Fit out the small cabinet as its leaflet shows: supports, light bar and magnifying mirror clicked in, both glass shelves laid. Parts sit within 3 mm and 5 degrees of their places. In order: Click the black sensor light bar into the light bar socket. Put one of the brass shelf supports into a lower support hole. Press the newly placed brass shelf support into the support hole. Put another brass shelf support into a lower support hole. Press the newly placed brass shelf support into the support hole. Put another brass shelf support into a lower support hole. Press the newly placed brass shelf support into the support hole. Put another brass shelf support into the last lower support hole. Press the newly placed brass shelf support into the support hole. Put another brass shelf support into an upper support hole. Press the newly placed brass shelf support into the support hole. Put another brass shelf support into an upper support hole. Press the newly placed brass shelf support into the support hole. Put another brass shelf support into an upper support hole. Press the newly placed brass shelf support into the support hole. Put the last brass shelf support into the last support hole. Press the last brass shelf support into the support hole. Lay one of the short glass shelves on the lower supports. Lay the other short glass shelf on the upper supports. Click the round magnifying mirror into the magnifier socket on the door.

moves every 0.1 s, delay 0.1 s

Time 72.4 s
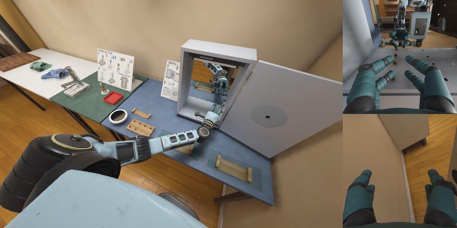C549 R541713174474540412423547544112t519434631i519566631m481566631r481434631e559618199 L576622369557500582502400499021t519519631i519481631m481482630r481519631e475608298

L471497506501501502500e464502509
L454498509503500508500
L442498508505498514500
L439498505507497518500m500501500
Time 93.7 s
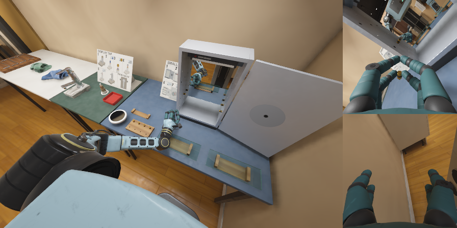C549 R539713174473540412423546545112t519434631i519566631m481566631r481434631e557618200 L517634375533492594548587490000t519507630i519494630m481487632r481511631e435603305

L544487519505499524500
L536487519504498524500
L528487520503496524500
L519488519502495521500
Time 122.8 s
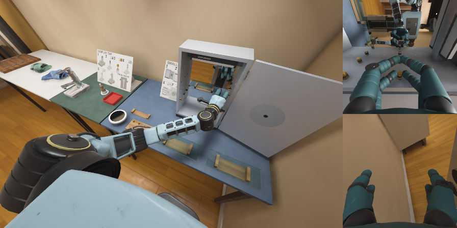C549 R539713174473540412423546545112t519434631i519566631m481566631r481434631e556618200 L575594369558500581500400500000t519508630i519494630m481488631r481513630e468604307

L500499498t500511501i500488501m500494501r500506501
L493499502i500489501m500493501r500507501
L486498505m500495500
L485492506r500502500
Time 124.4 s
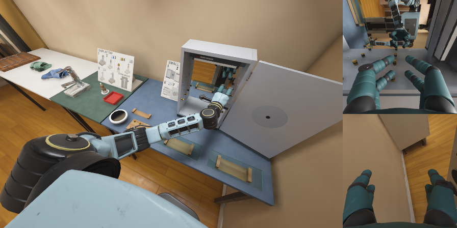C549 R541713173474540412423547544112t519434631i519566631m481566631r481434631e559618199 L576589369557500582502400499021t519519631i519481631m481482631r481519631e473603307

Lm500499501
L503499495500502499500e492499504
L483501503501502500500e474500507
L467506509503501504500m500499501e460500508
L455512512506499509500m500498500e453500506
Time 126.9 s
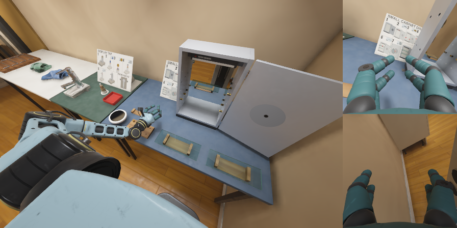C549 R540713174473540412423546545112t519434631i519566631m481566631r481434631e557618200 L478632376546511588587474457021t519519631i519481631m481480631r481519631e403571304

L441530491505500517500
L445532489503500514500
L453532489502500511500
L464530490501500508500
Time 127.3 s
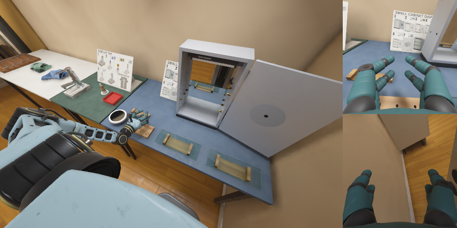C549 R540713174473540412423546545112t519434631i519566631m481566631r481434631e557618200 L458642373544515588590494456021t519519631i519481631m481480631r481519631e401569302

L476527492500500506500
L486526495
L494521497
L497513499
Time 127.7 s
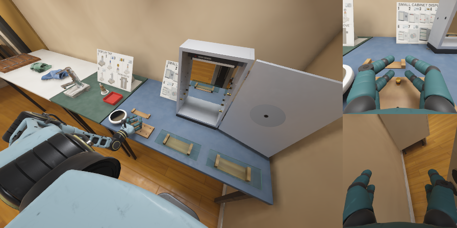C549 R540713174473540412423546545112t519434631i519566631m481566631r481434631e557618200 L450652371544517588590500456021t519519631i519481631m481480631r481519631e402574301

L499506499
hold
hold
hold
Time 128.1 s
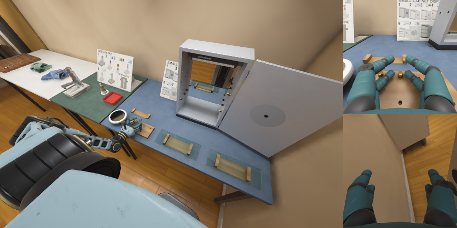C549 R540713174473540412423546545112t519434631i519566631m481566631r481434631e557618200 L449654371543517588590500456021t519519631i519481631m481480631r481519631e402576300

hold
hold
L501499499
L502499499
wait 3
Lt500494500i500506500m500506500r500495500
hold
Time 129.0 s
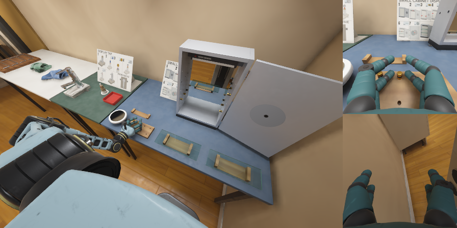C549 R540713174473540412423546545112t519434631i519566631m481566631r481434631e557618200 L450654371543517588590500456021t519519631i519481631m481480631r481519631e402576300

L501499499t500494500m500506500r500495500
Lt500494500i500506500m500506500r500495500
Lt500494500i500506500m500506500r500495500
Lt500494500i500506500m500506500r500495500
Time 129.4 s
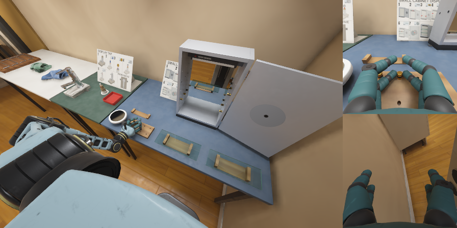C549 R540713174473540412423546545112t519434631i519566631m481566631r481434631e557618200 L450654371543517588590500456006t519511631i519488631m481487632r481513631e402576300

Lt500494500i500506500m500501500r500500499
Lt500498499i500502499m500505498r500497499
Lt500496498i500506497m500510496r500491497
Lm500509496r500491497
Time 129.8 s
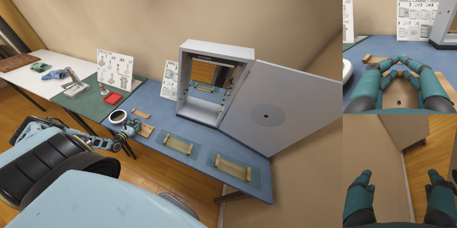C549 R540713174473540412423546545112t519434631i519566631m481566631r481434631e557618200 L450654371543517588590500456000t519506631i519492632m481488632r481513631e402576300

Lt500498499i500504498m500507497r500493498
hold
hold
L501491499
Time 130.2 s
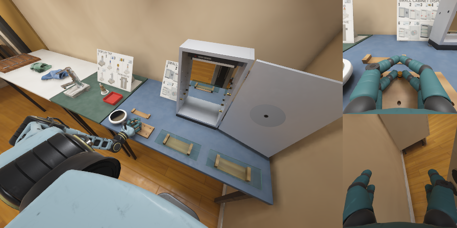C549 R540713174473540412423546545112t519434631i519566631m481566631r481434631e557618200 L450654371543517588590500456000t519506631i519493631m481488632r481512632e402576300

L501483499501500501500
L505478499502500502500
L510479499503500503500
L518483498505499505500
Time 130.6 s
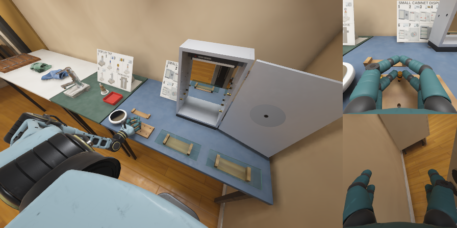C549 R540713174473540412423546544112t519434631i519566631m481566631r481434631e557618200 L451649371543517589590501456000t519506631i519493631m481488632r481512632e401571301

L526487497507498507500
L536490496510498510500e507515501
L545491496513497513500e512524501
L552492497514497515500
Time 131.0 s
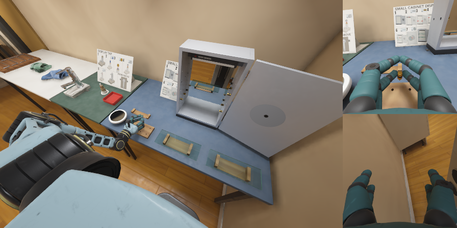C549 R540713174473540412423546545112t519434631i519566631m481566631r481434631e557618200 L459645370540513591590513459000t519506631i519493631m481488632r481512632e403574302

L556491497515497517500
L559490498515497518500
L560488499516497519500
L560486501516497519500
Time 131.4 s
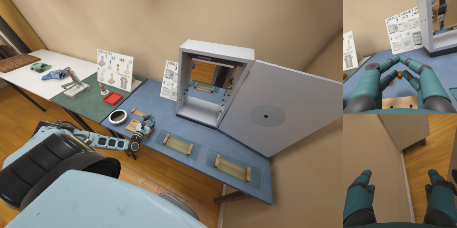C549 R540714174473540412423546545112t519434631i519566631m481566631r481434631e557618201 L478643370534503594587537467000t519506631i519493631m481488632r481512632e410587301

L560484503515497520500
L560482505514497520500
L560480507514497521500
L559477510513497521500e540520511
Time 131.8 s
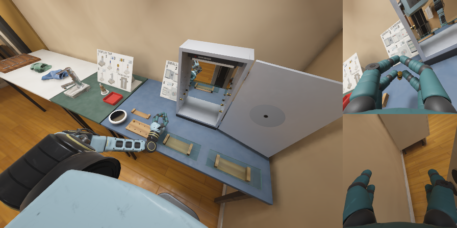C549 R540714174473540412423546545112t519434631i519566631m481566631r481434631e557618201 L498637371531494595577560479000t519506631i519493631m481489632r481512632e422598301

L558473513512497522500
L557469517511497522500i500503498
L555467520509497523500
L553464523508497523500t500499499
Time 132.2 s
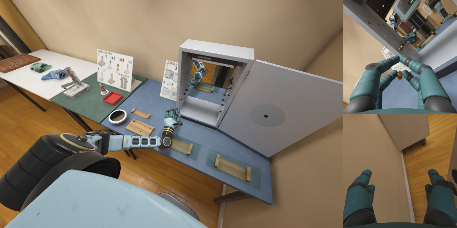C549 R539713174473540412423546545112t519434631i519566631m481566631r481434631e557618200 L517628376529487595560580492000t519506631i519493631m481489632r481512632e437603306

L550461526507497523500
L545459528506497524500e536491521
L539456530504497524500t500498499
L531453533501498524500
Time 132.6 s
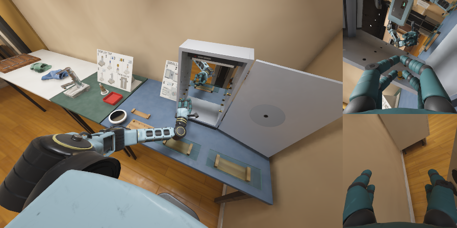C549 R539713174473540412423546544112t519434631i519566631m481566631r481434631e557618200 L534615385528487595536593502000t519506631i519493630m481489632r481513632e450601312

L523452534499498523500
L514454533497499521500
L506460531497499518500
L498469525497499514500
